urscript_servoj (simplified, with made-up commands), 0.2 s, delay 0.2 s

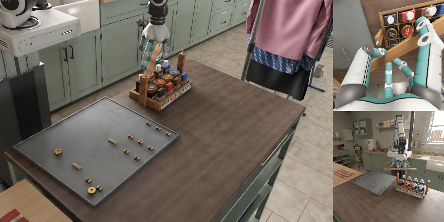R joints -29 28 102 -1 51 3, 531 263 1105, 0 -1 -100, 89 45 0, 23, tips 0 -21 145, 89 -29 145, 11 16 145, -11 16 144, -90 -29 145. Torso joints 822. Base. Camera 1215 -725 1683, -43 70 -57, 82 57 9
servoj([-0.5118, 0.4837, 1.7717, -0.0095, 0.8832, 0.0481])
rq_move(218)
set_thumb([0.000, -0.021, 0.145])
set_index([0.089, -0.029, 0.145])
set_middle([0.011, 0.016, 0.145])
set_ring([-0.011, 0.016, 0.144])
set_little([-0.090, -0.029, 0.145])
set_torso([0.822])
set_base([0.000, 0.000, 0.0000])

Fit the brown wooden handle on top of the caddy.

servoj([-0.6701, 0.5981, 1.6197, -0.0065, 0.9209, 0.5933])
rq_move(241)
set_thumb([0.000, -0.006, 0.137])
set_index([0.090, -0.029, 0.145])
set_middle([0.008, 0.004, 0.139])
set_ring([-0.009, 0.006, 0.140])
